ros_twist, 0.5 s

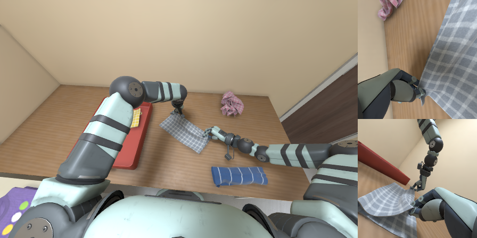R 444 -115 38, 18 59 -79, 60 57 56, 0, tips 13 36 105, 23 41 105, 6 40 104, -8 36 47. L 588 77 37, -8 52 -85, -74 54 40, 0, tips 15 -37 104, 24 -43 106, 4 -36 104, -8 -36 47. Base. Head 5 55. Camera 127 4 639, 57 5 -82, 9 -100 0

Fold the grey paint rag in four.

right_twist: {linear: {x: 0.005, y: -0.004, z: -0.016}, angular: {x: 0.00, y: 0.00, z: 0.00}}
right_gripper: {position: 0.000}
right_thumb: {thumb_x: 0.000, thumb_y: 0.000, thumb_z: 0.000}
right_index: {index_x: 0.000, index_y: 0.000, index_z: 0.000}
right_middle: {middle_x: 0.000, middle_y: 0.000, middle_z: 0.000}
right_ring: {ring_x: 0.000, ring_y: 0.000, ring_z: 0.000}
left_twist: {linear: {x: 0.005, y: -0.003, z: -0.014}, angular: {x: 0.01, y: 0.02, z: 0.00}}
left_gripper: {position: 0.000}
left_thumb: {thumb_x: 0.000, thumb_y: 0.000, thumb_z: 0.000}
left_index: {index_x: 0.000, index_y: 0.000, index_z: 0.000}
left_middle: {middle_x: 0.000, middle_y: 0.000, middle_z: 0.000}
left_ring: {ring_x: 0.000, ring_y: 0.000, ring_z: 0.000}
cmd_vel: {linear: {x: 0.000, y: 0.000}, angular: {z: 0.000}}
head: {pan: 0.00, tilt: 0.00}
